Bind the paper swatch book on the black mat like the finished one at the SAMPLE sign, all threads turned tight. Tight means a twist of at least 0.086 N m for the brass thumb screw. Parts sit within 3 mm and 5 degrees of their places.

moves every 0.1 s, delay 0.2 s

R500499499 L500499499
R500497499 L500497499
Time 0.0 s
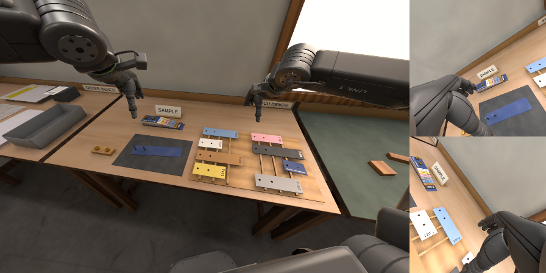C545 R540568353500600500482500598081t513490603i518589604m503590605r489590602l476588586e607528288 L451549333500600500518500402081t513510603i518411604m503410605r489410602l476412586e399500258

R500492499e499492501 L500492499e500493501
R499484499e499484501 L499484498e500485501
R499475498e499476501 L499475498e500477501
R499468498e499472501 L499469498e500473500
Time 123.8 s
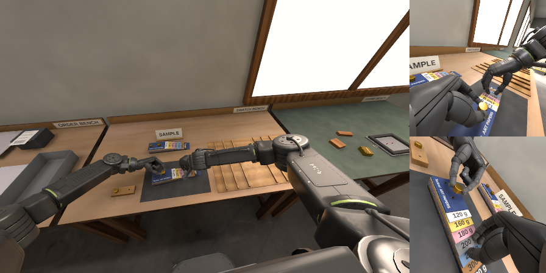C545 R475648341498600501431498573015t513526605i518553605m503553605r489554602l477555592e563579315 L449640335573559465455502410005t513473605i513447606m506463555r492465549l482466544e390587265

Ri501507503 L500501500
hold
hold
L499501500499500498500
Ri500508502 L498503500499500496500
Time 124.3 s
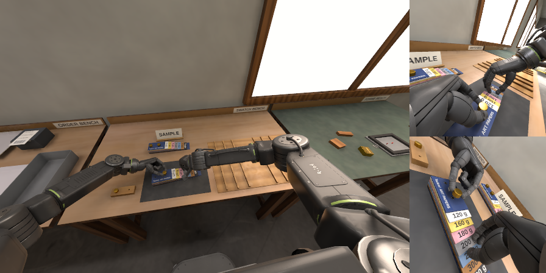C545 R475648341498600501431498573014t513526605i518552606m504553605r489554602l477555592e563579315 L449641335574558465457500410005t513473605i513447606m506463555r492465549l482466544e390587265

L498503500e504509498
Rm499501501 L499503500499500498500e504509498
hold
hold
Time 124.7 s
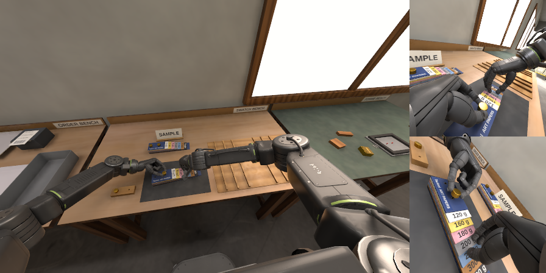C545 R475648341498600501431498573014t513526605i518552606m503553606r489554602l477555592e563579315 L448642335576555465457501410005t513473605i513447606m506463555r492465549l482466544e391589264

Ri501509501
hold
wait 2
Rm500501502
L501501501
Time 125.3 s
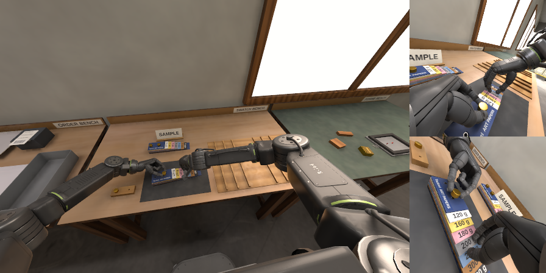C545 R475648341498600501431498573014t513526605i517552605m503553605r489554602l477555592e563579315 L448642335576555465457500410005t513473605i513447606m506463555r492465549l482466544e391590264

hold
L501502501
L500503500
L500503500
Ri501509503 L500504500
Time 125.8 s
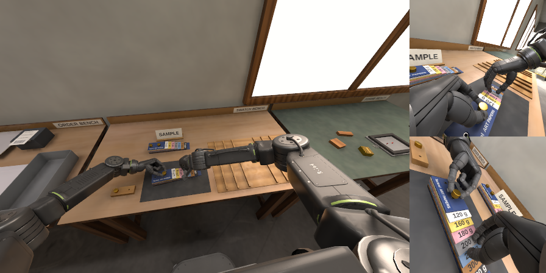C545 R475648341498600501431498573014t513526605i518553605m503553605r489554602l477555592e563579315 L448643335576555464457500410005t513473605i513447606m506463555r492465549l482466544e392590264

hold
Rm500501502 L501503500
hold
hold
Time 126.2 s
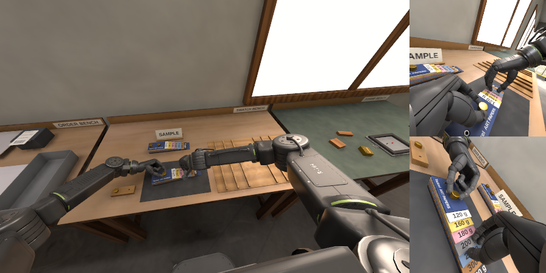C545 R475648341498600501431498573014t513526605i518552606m503553605r489554602l477555592e563579315 L448644335576555465457500410005t513473605i513447606m506463555r492465549l482466544e392591264

hold
Lt501496499i501505499
Lt499500500i500501500
Lt500501500i500499500
Rm500501501 Lt500502500i500498500
Ri501510501 Lt500502500i500498500
Lt500503500i500497500
Lt500506500i500495500m500500502r500500502l500501502
Lt500506500r500500503l501502502
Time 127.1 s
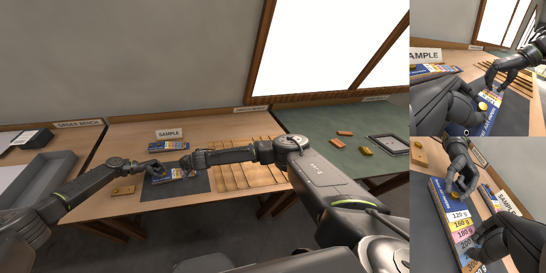C545 R475648341498600501431498573014t513526605i518553605m504553605r489554602l477555592e563579315 L448644335576555465457500410009t512475605i513444606m506463555r492465549l482466544e392591264

Lt500506500m499501506l501501504
Lt500502500m499500505r500500503
Ri500510503 Lm500500505
Lm500500502l500500502
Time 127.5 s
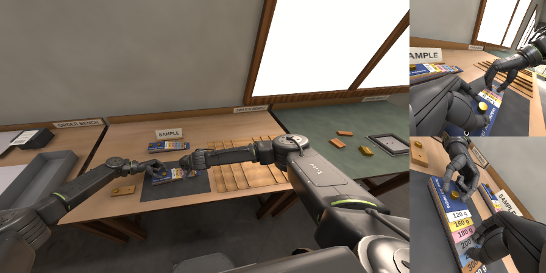C545 R475648341498600501431498573014t513526605i518553605m504553605r489554602l477555592e563579315 L448644335576555465457500410017t512482605i513440606m505464560r492465552l482467548e392591264

L501499501502501503500m500500502r500500502
L501499500505501509500
L502498500508501515500l500500501
L502497500509501518500r500501501
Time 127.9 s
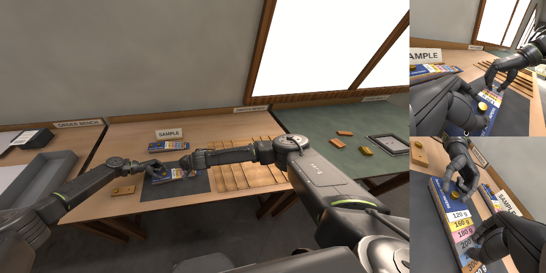C545 R475648341498600501431498573014t513526605i518553605m503553605r489554602l477555592e563579315 L448644335574558465457501410017t512481605i513440606m505464562r492465554l482467549e391590264

Rm499501501 L503497500510502518500
L503497500510502518500
L503498499510502519500
L504498499509502519500
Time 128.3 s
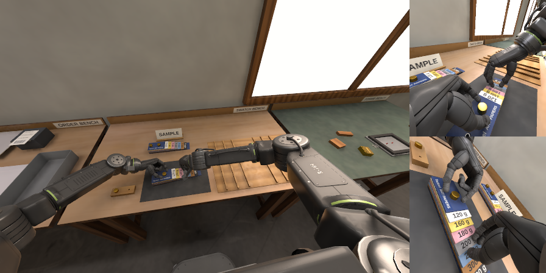C545 R475648341498600501431498573014t513526605i518553605m503553605r489554602l477555592e563579315 L449644335561574471455501411017t513481605i513440606m505464563r492466555l482467550e388586264

L504498499509502519500e494474509
Rm500501501 L503498499509502518500e495473510
L503498499510502518500
L503498499510502518500
